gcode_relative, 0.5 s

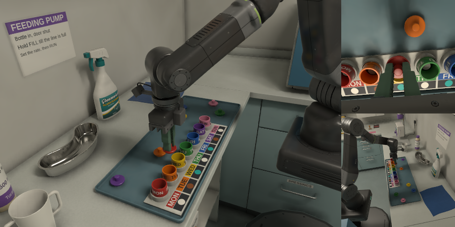R 408 381 961, 0 -1 -100, 14 -99 1, 13. Camera 72 831 1371, 51 -71 -49, -83 -56 -5

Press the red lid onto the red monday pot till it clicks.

G91 G1 X-36.9 Y91.9 Z-1.2 A0.0 B0.0 C0.0 S10.5
